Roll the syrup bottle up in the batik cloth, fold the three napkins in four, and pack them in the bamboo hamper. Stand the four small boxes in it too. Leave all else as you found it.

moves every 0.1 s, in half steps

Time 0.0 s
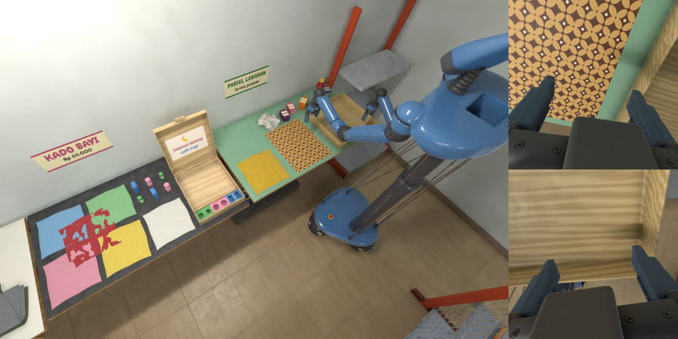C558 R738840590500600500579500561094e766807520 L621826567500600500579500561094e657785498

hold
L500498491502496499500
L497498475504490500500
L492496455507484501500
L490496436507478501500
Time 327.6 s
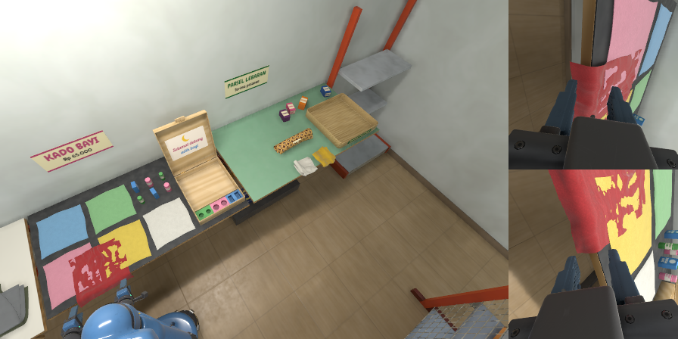C558 R346872299459562566473422556039e444825232 L295873268458559569475420554041e306825150

R509540509515492499500 L508532507511492495500
R505528506511496499500 L504522505507494497500
R504514503506498499500 L502512504
hold
R500500500
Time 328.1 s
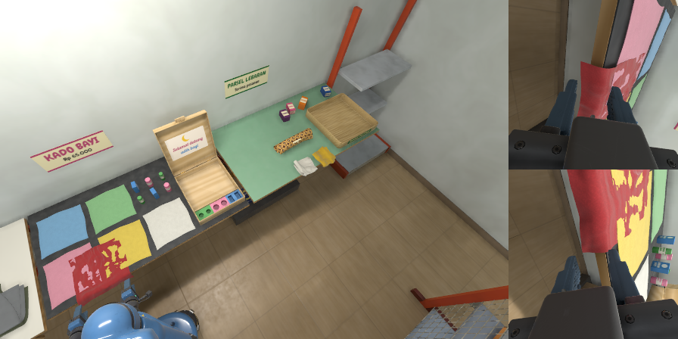C558 R348879301456557570470417548039e445825231 L296879269456556570471417548041e304826153

hold
R498500501500500500540 L500498500500500500540
R498500505500500500540 L497500504500500500540
R495500509500500500540 L494500507500500500540
R491502513500500500540 L493500512500500500540
R487502519500502500540 L490500516499500498540
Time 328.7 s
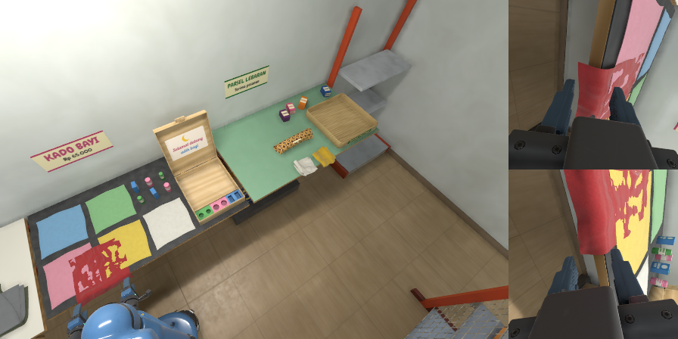C558 R347879302456556570470417548044e443825230 L295879270456556570471417548046e305827153

R486504522500502500539 L487500519499500498536
R484506523 L485500520
R485508525 L486500522
R485510525 L485504520
R485512525501500502500 L486508522
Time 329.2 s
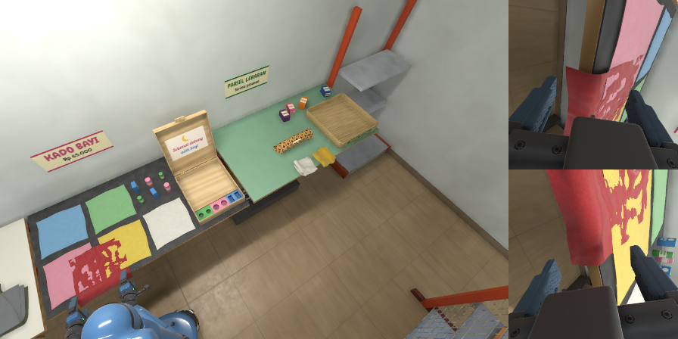C558 R343881309457556570470417548090e435828230 L291879276457556570470417548090e310829158

R485516525 L486512522
R484518523 L487518519
R487518519 L489518519
R490514516 L492516515
R493510512 L493512510
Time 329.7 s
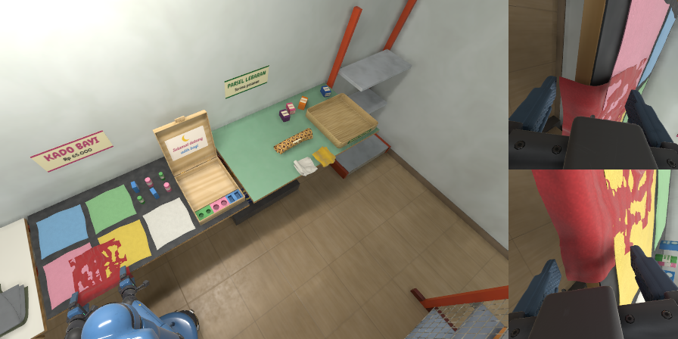C558 R339886315456556571471417548091e428831231 L288884282457556570470417548090e313831163

R496506506 L497506504
hold
L500498500
hold
R500498500500500500492 L500500500502500499484
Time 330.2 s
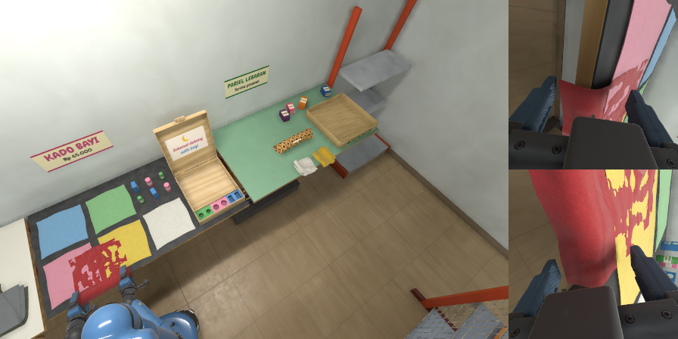C558 R338887316456556571471417548091e427831232 L287884283457556570470417548090e313831164

R499494503 L499498503
R499490503499500498484 L499496503501500502479
R502490495 L502494499
R507494488500500500491 L506496493500500500482
R508496485 L507494490
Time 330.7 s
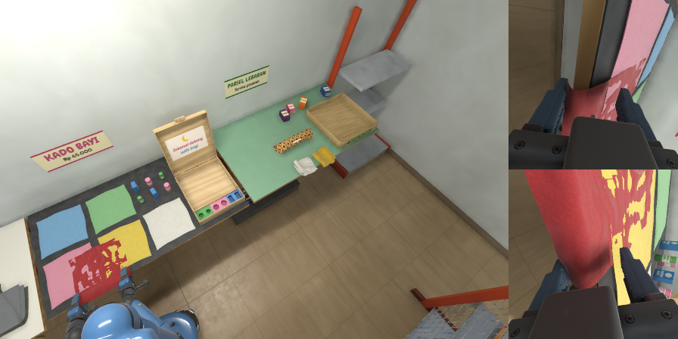C558 R339885315457556570470417548066e428831231 L288883282456556571470417547063e313831163

R508496485500500500492 L507494490500500500494
R507494488 L506494493
R508492489500500500492 L504494494500500500493
R508492489 L504494494
R507492490500500500492 L504496494500500500492
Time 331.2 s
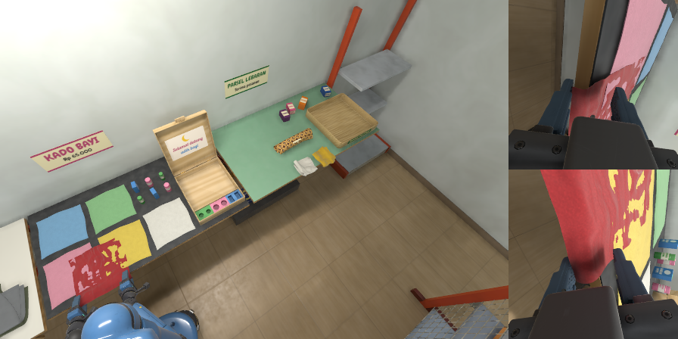C558 R341883311457556570470417548043e432829230 L289882280456556571470417547043e312830161

R505492491 L504496494
R504492494500500500492 L502496495500500500492
R502492495 L503494496
R502492495500500500492 L503494496500500500492
R501490497
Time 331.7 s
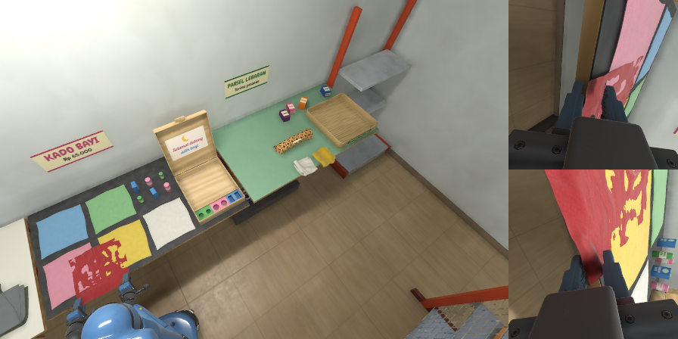C558 R342881310457556570470417548026e435829230 L290881279456556571470417547026e311830160

R502490499 L502498499
L500498500
hold
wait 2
R500500500500500500488 L502500499500500500488
R499502498500500500474 L501502497500500500474
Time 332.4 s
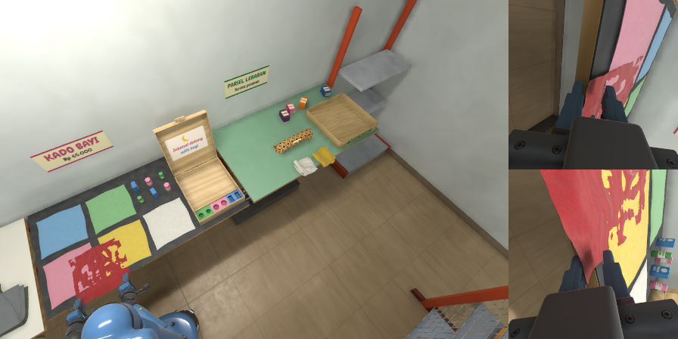C558 R342880310457556570470417548026e435828230 L290880279456556571470417547026e311830159

R501506497 L503506496
R504508494 L502508495
R504510494 L504508494
R505508496 L505508496
hold
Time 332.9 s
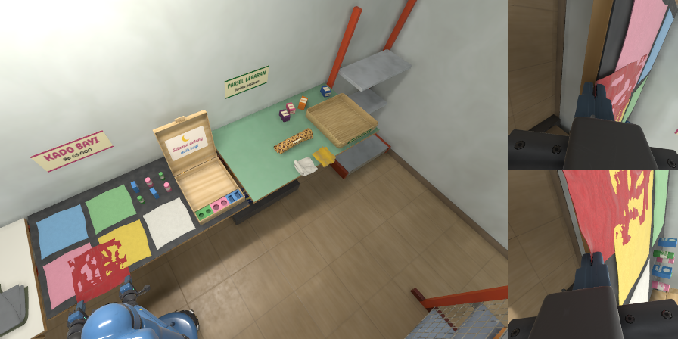C558 R343882309457556570470417548002e436828230 L291882278456556571471417547003e310830159

hold
R500500500
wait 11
R495490504 L497490504
R493478510 L494476507497500499500
R490464516499498498500 L493462512
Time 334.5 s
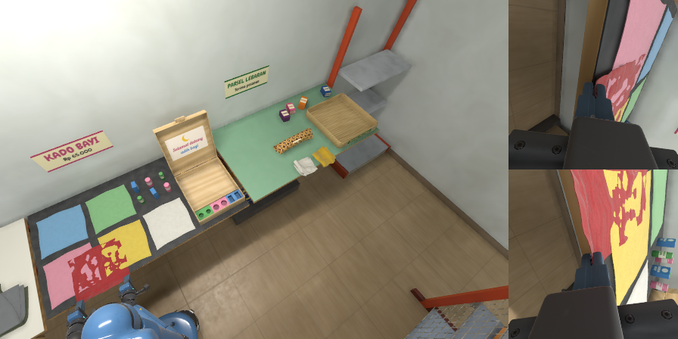C558 R342880309457556570470417548002e435828230 L290880278457556570470417548003e311830159

R487452519 L490450516497500499500
R485444520496500497500 L488444517495500498500
R488440521494500496500 L489440519494500496500
R489438519494500496500 L489438519494498496500
R489438519494500496500 L489436519494498496500
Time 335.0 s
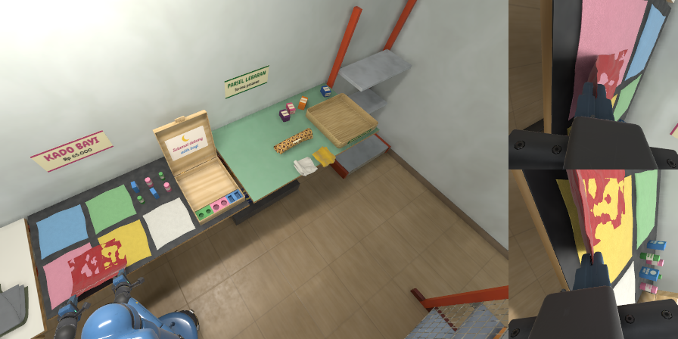C558 R339867314457560568468420550002e430830230 L288867282458560568468420551003e313831163

R488438517494502496500 L488436517494500496500
R488436517494502496500 L488438517494500496500
R490436516494500496500 L488438517494500496500
R491438518494500496500 L489438519494500496500
R491438518496500495500 L489436519495500498500
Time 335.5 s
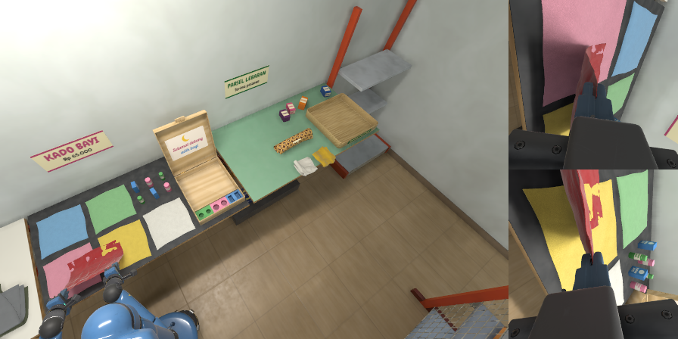C558 R336849319460565565466424555002e420833236 L285849287460565564465424555003e314834175

R488436517496500497500 L489436519495500498500
R488436517 L488436517
R489436519497500499500 L488438517
R489436519496500497500 L489438519497500499500
R489436519 L489436519
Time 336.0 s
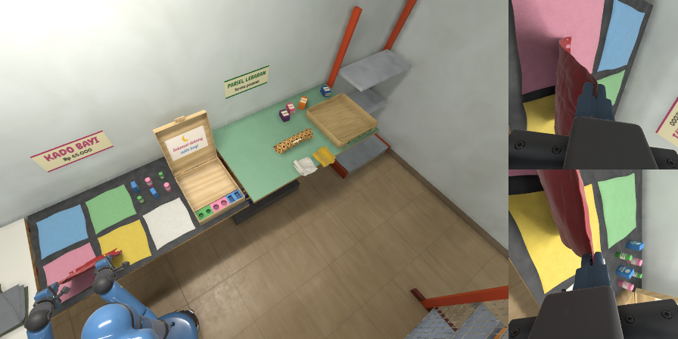C558 R333830324461568562464427558002e406835246 L281830293461568562464427558003e313835191

R489438519 L489436519499498498500
R491436518497500499500 L488436517499498498500
R490436516 L490436516497500499500
R488436517499500498500 L490436516497500499500
R490440516499500498500 L490440516497500499500
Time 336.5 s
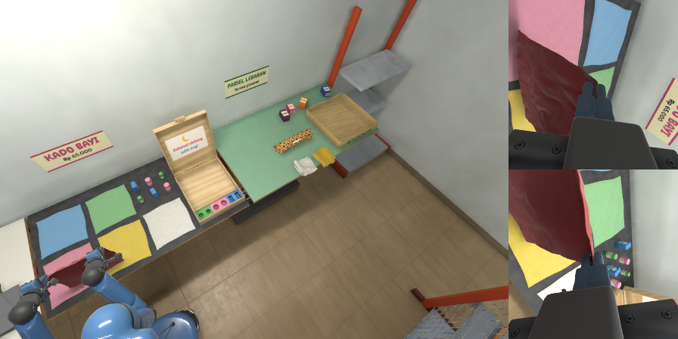C558 R330813329462569561463428559002e390833259 L279813297462570561463428559003e309833211

R492446515496500497500 L490446516
R492456511 L493458512
R494468507 L497468508
R499484503 L499482503
hold
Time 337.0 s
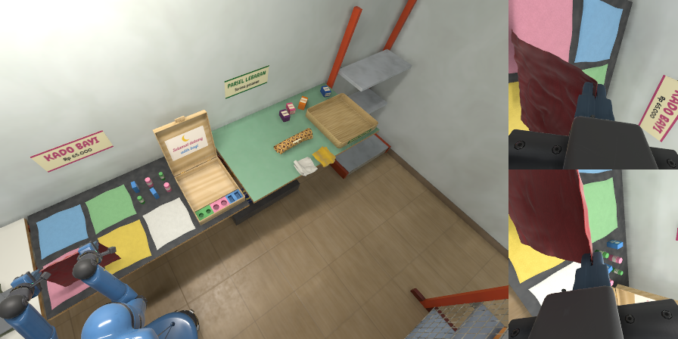C558 R328802332463571560462429560002e381829269 L277802300462570560463429560003e307829224

hold
hold
L500500500499500498500
hold
hold
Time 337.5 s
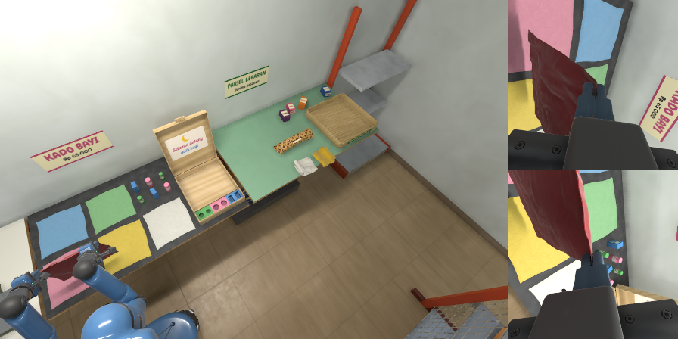C558 R328802332463571560462429560002e381829269 L277802300463571560462429560003e306829224

R500492500e500492500 L500492500e501492497
R500476500e500476500 L499476498e501478497
R500460500e498462501 L499460498e500462500
R502452499e497456504 L500452500e500456504
R502450499e495454504 L500450500e499454507
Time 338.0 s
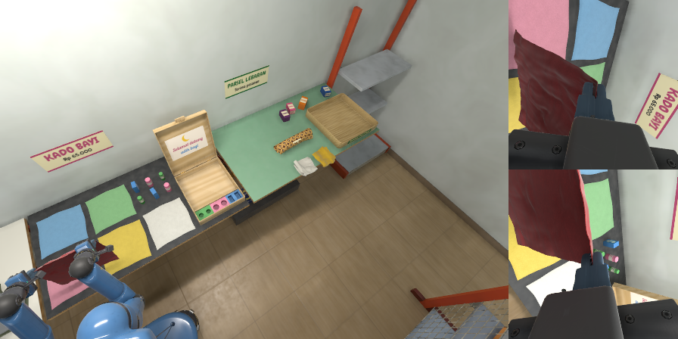C558 R328795332463571560462429560002e380822269 L277795300463571560463429560003e306821225

R500454500e496456502 L500456500e501458502
R500466500e506462495 L500466500e502462490
R500484500e507478492 Le504478489
L501496497
hold
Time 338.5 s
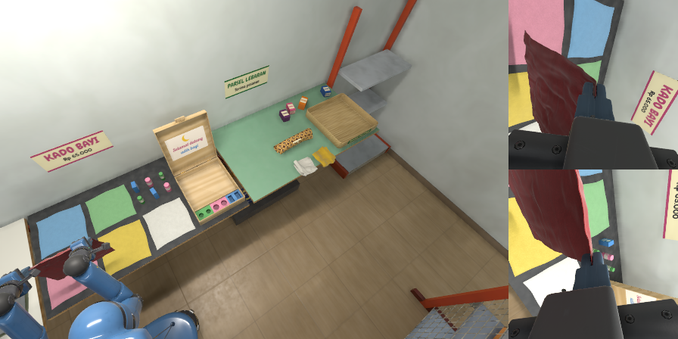C558 R328788332463571560462429560002e381814268 L277788300463571560462429560003e307814223

R500498500
hold
hold
hold
hold
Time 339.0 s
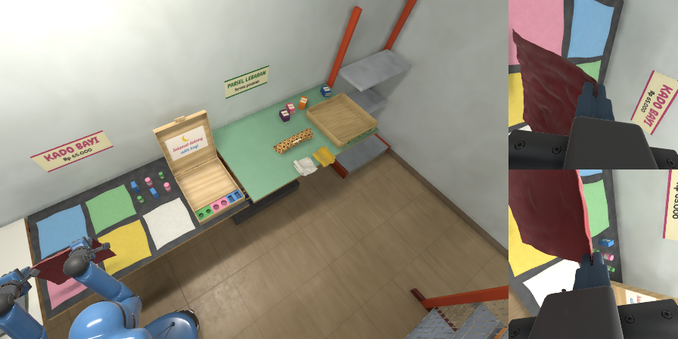C558 R328787332463571560462429560002e381814269 L277788300463571560463429560003e306814224

hold
hold
hold
hold
hold
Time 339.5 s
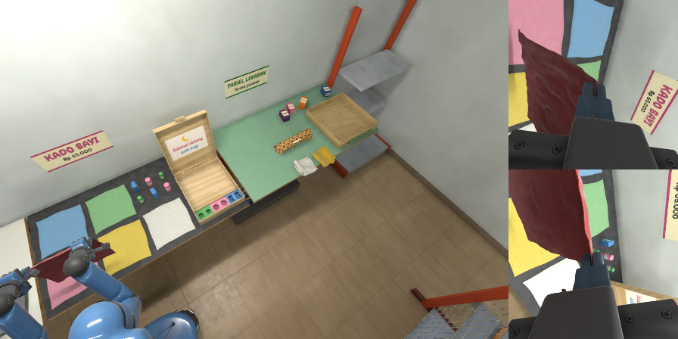C558 R328787332463571560462429560002e381814269 L277787300463571560463429560003e306814224

hold
hold
hold
hold
hold
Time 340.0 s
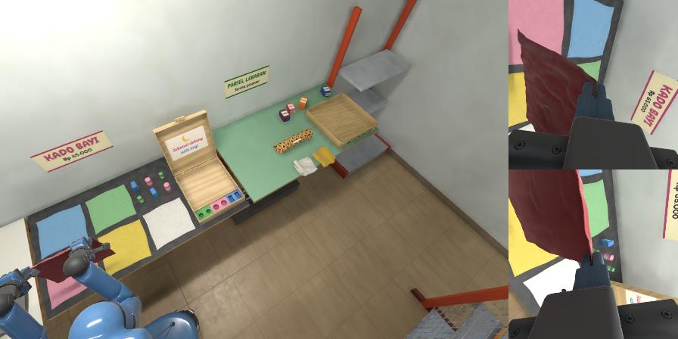C558 R328787332463571560462429560002e381814269 L277787300463571560463429560003e306814224

hold
hold
B500497500
B500494500
B500491500
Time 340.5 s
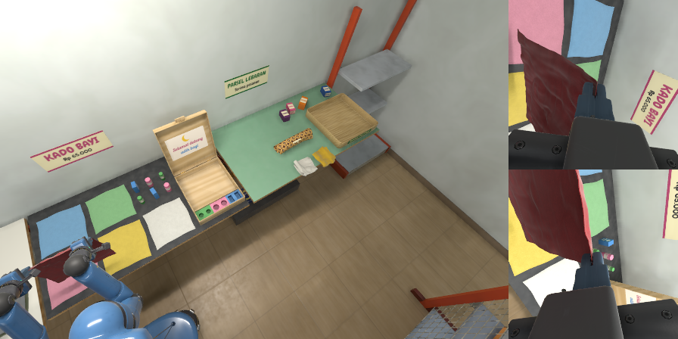C558 R328787332463571560462429560002e382814269 L277787300463571560462429560003e307814224

B500488500
B500484500
B500481500
B500478500
B500476501
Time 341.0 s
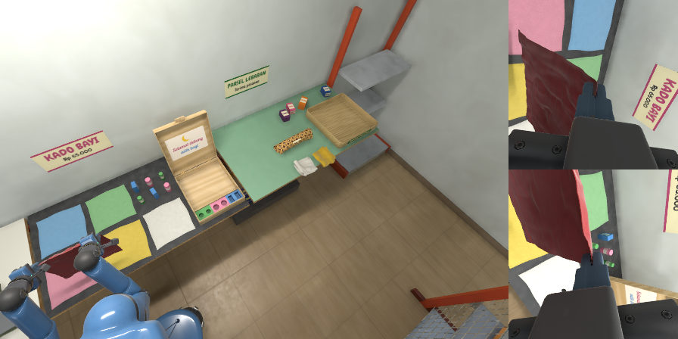C558 R335787336463571560462429560002e389814274 L284787305463571560462429560003e315814229

B500473501
B500470500
B500466500
B500464501
B500462501
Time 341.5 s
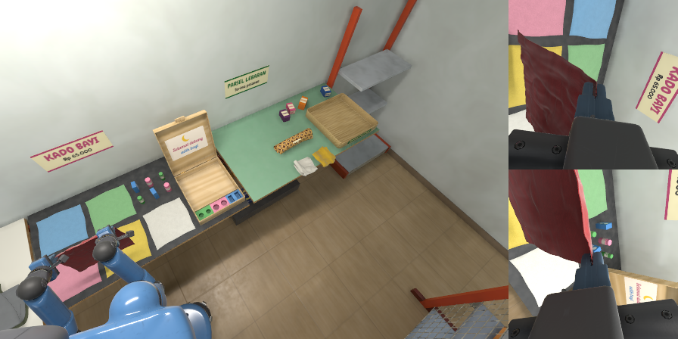C558 R349787345463571560462429559002e404814283 L298787313463571560462429560003e330814238

B500459500
B500456500
B500454501
B500452501
B500450500
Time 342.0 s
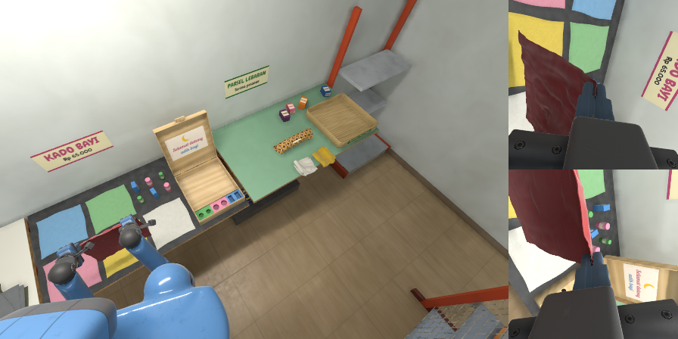C558 R371787358462571560462429559002e424814296 L320787327463571560462429560003e351814251

B500448500
B500446501
B500444501
B500443501
B500441500
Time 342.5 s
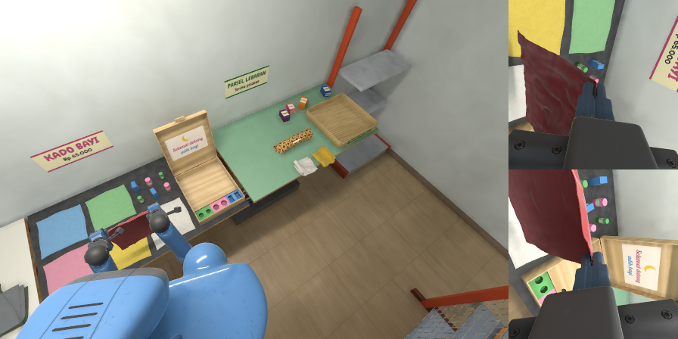C558 R397787374462571560462429559002e450814312 L346787342462571560462429560003e376814266

B500440500
B500438501
B500438501
B499437501
B499436501
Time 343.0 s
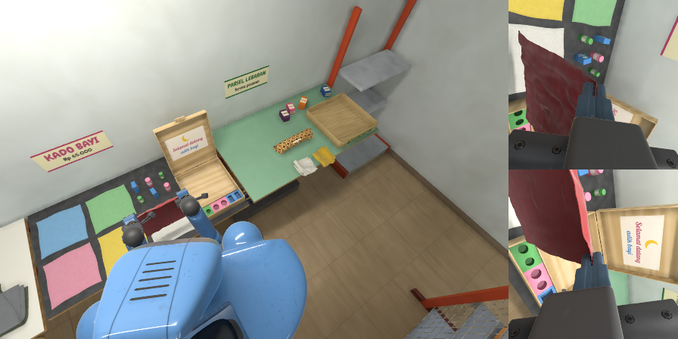C558 R423787390462571560462429559002e479814330 L372787358462571560462429560003e405814284

B500435501
B500435501
B500435501
B500435500
B500434500
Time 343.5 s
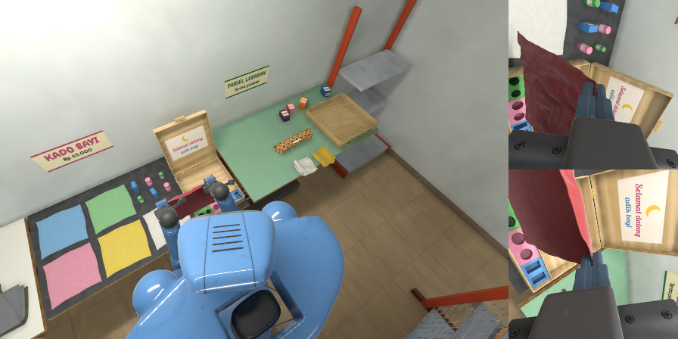C558 R453787409462571560462429559002e509814349 L402787377462571559462429560003e436814303

B500435501
B500435501
B500436501
B500436501
B500438501
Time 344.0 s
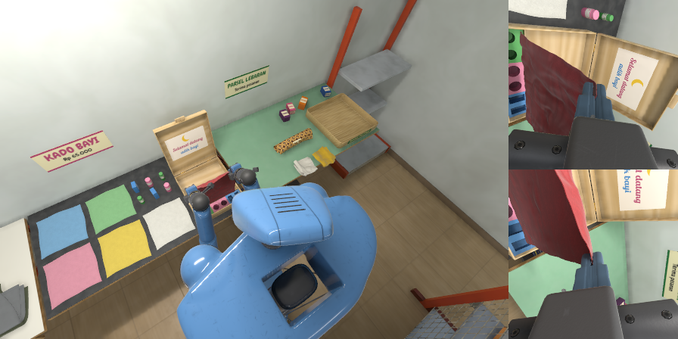C558 R483787428462571560461429559002e539814368 L432787396462571559462429560003e466814322

B500439500
B500440500
B500440501
B500442501
B500444501
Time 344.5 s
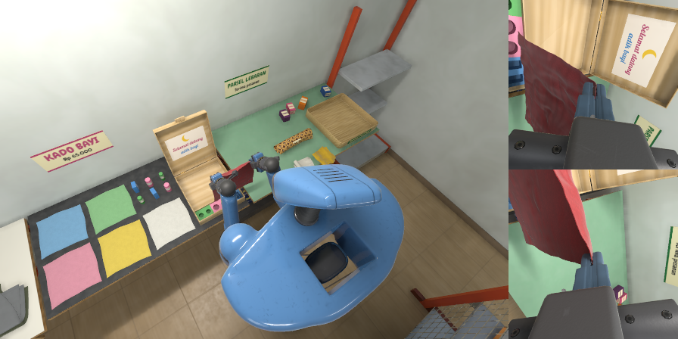C558 R513787447461571560461429559002e567814385 L463787415462571559461429559003e494814339

B500445501
B500447501
B500449500
B500451500
B500453500
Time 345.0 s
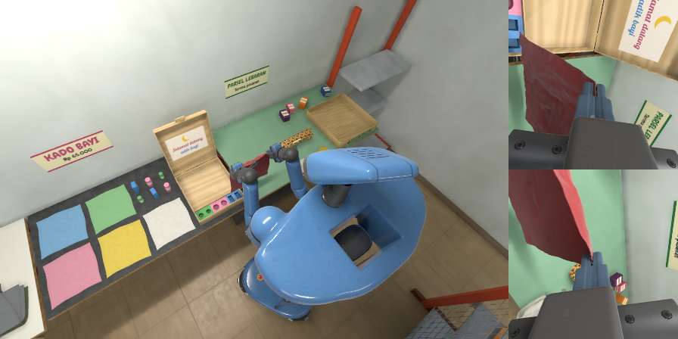C558 R537787463461571559461429559002e591814401 L487787430462571559461429559003e518814355

B500456501
B500458501
B500461501
B500463500
B500466500
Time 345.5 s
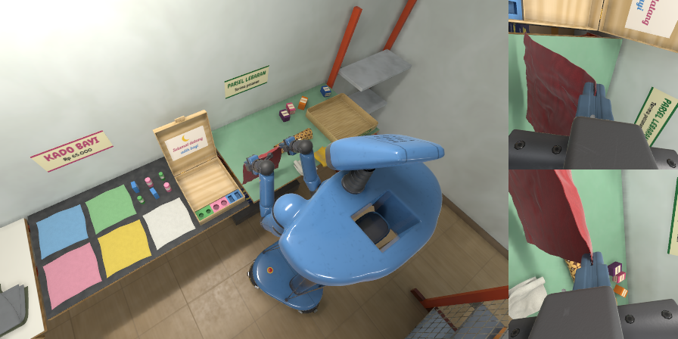C558 R556787475461571559461429559002e610814413 L506787442461571559461429559002e537814367

B500469500
B500472500
B500474500
B500477501
B500481501
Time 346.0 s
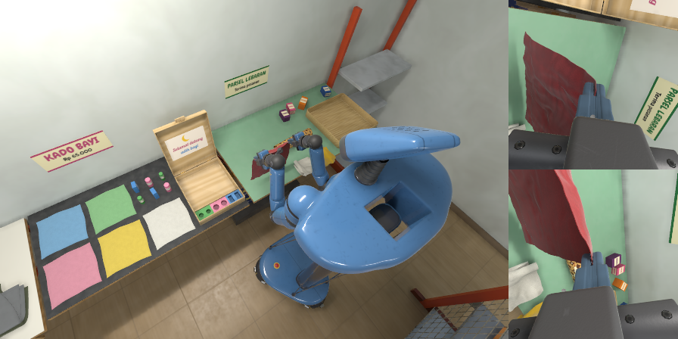C558 R569787483461571559461429559002e623814422 L519787451461571559461429559002e550814375

B500484500
B500487500
B500490500
B500493500
B500496500
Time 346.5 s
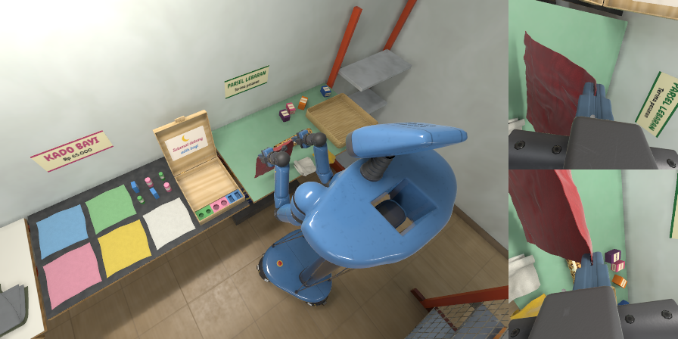C558 R575787487461571559461429559002e629814425 L524787454461571559461429559002e556814378

hold
hold
R496508497499500498500 L496508497499500498500
R496518495496500497500 L496518495496500497500
R493528494495500498500 L493528494495500498500
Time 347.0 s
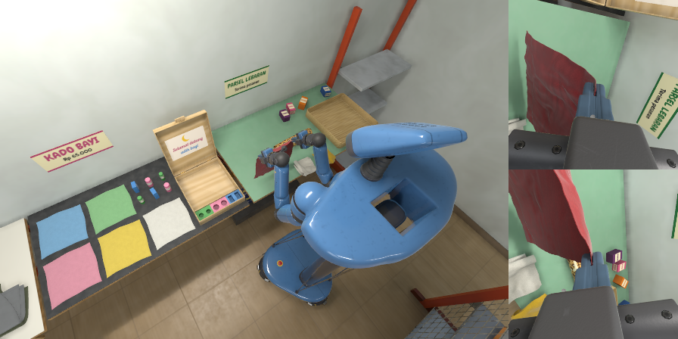C558 R574789487462571559460430559002e629815424 L524789454462572559461430560002e556814377

R491536495494502496500 L489536496494502496500
R489542496493502494500 L488542497493502494500
R487542500491500495500 L487542500493500494500
R487542501491500495500 L486540502493500494500
R489540505491502495500 L487540506491502495500
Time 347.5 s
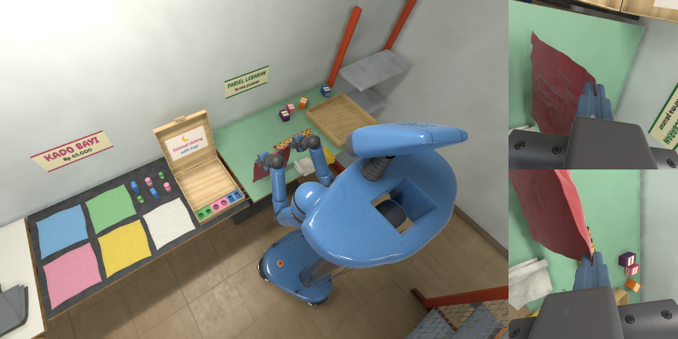C558 R571800486465577554458436565002e632816422 L520800454466577554458436565002e555816372

R491538509491502495500 L490538511491502495500
R492534515490500493500 L490534516491500495500
R488532521490500493500 L487530519491500495500
R485530525491500495500 L485530525493500494500
R482530528491500495500 L482532528493500494500
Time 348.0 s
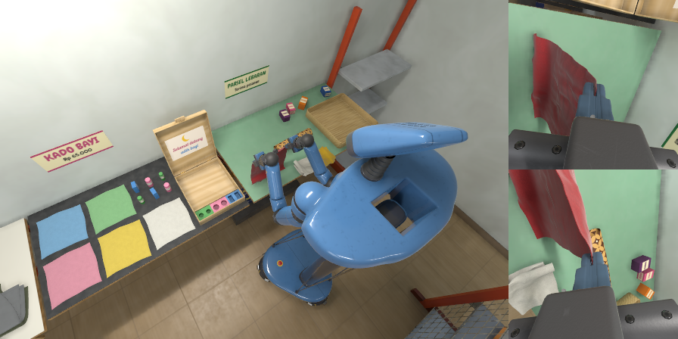C558 R568810491470583547456444570002e630815424 L517810458470583547456444570002e553815374

R482530528492500493500 L481530526490500493500
R483530526493500494500 L483530526490500493500
R483530526491500495500 L483530526493500494500
R483532526491500495500 L484532527494500496500
R482532528494500496500 L482532528494500496500
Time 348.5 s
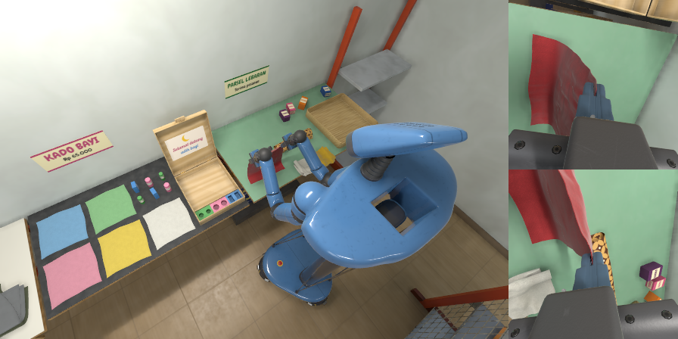C558 R563819498475588540453452574002e626812430 L512819466474588541453452574002e550813380

R480532529494500496500 L482532528494500496500
R480530529494500496500 L482532528494500496500
R483532526494500496500 L481532526494500496500
R486534522494500496500 L484532523493500494500
R489534519494500496500 L489532519493500494500
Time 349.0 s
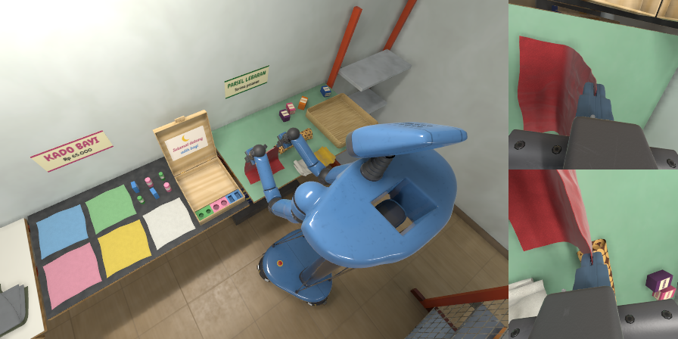C558 R558828506478591535451459577002e622809435 L507828474478591535451459577002e547809386

R493534512494500496500 L493534512494500496500
R497536504499500498500 L497536504500500500500
R501536497505500502500 L501538497506500504500
R507538490510500507500 L507540490510500507500
R508538485511500508500 L509538487511500508500
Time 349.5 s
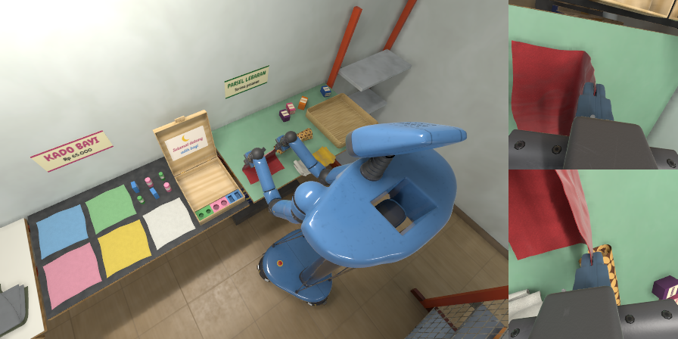C558 R557839507477591536452458576002e625811433 L506839475477590536451457576002e548811383

R510536484513500509500 L510536484512500507500
R510534484515500508500 L510532484513500509500
R512532483515500508500 L512532483516500510500
R513530481516500510500 L513530481516500510500
R514526478514500511500 L514526478513500509500
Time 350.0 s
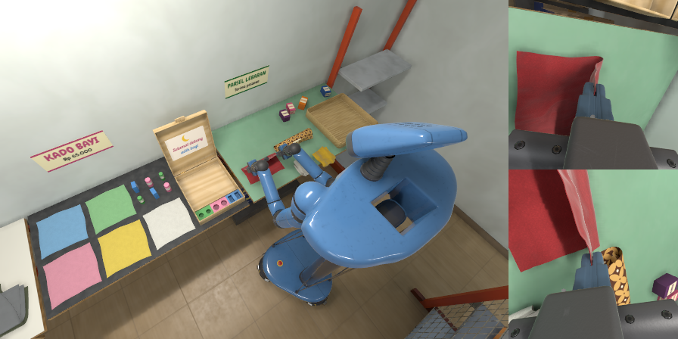C558 R560848503470583548456444570002e635817421 L509848470470583548456444570002e554817369

R514522478513498509500 L514522478512500507500
R511516481510500507500 L511518481511500506500
R509512487506500504500 L509512487509500505500
R504506494505500502500
hold
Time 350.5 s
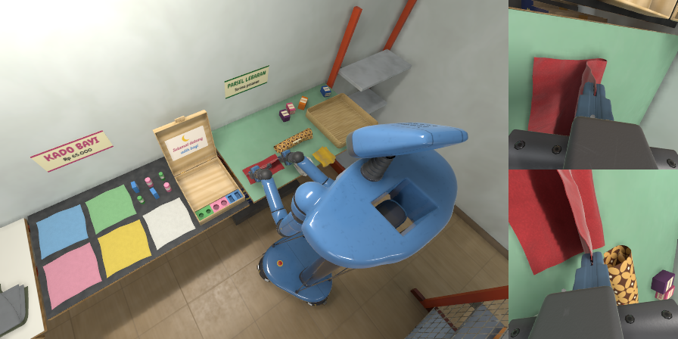C558 R563852498466577554459436565002e642819414 L512852466466577554458436564002e558819359

R500500500500500500500
hold
hold
hold
R501504497503500501500 L501504497501500502500
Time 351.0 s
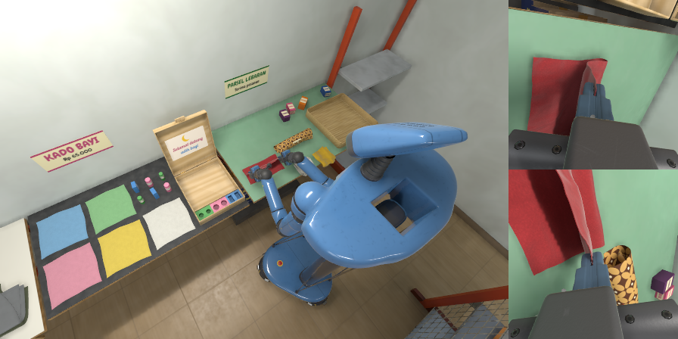C558 R563852498466576554459436564002e642819414 L512852466466577554458436564002e558819359

R504510494504500503500 L502510495504500505500
R507514490506500504500 L503514492507500506500
R507516490510500507500 L505516491510502507500
R508520485511500508500 L507520490510502507500
R508520485511500508500 L506520489510500507500
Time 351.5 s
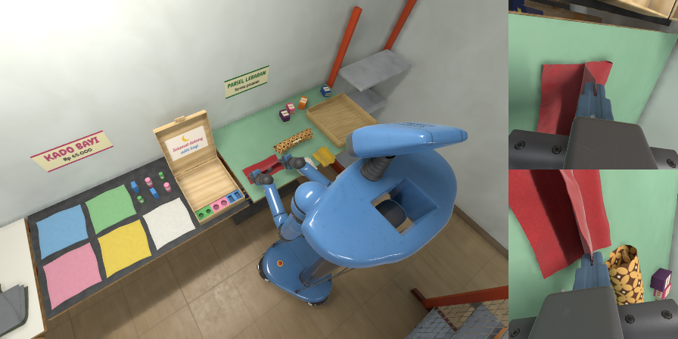C558 R565857495462571560462429560002e647820409 L513857464462571560462429560002e560820354

R508520485510500507500 L504520489512500507500
R508522485510500507500 L504522489512500507500
R508522483511500508500 L505522487510500507500
R508522483512500507500 L505522487510500507500
R508520485511500506500 L506518489510500507500
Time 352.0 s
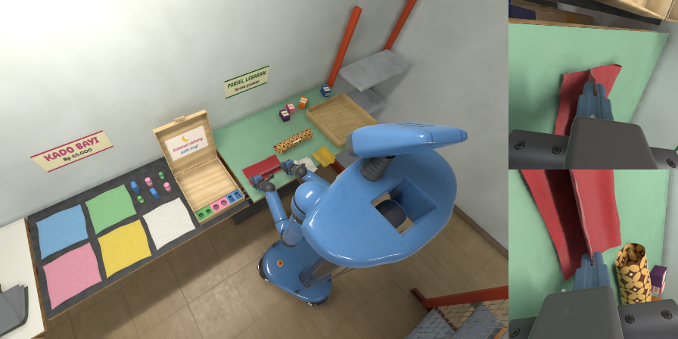C558 R567863491458563566467422553002e654820404 L514863461458563566467422553002e563820346

R507516488509500505500 L506518489510500507500
R506514489506500504500 L505512491507500506500
R503510492504500505500 L504510494504500503500
R500504496 L501506497503500501500
hold
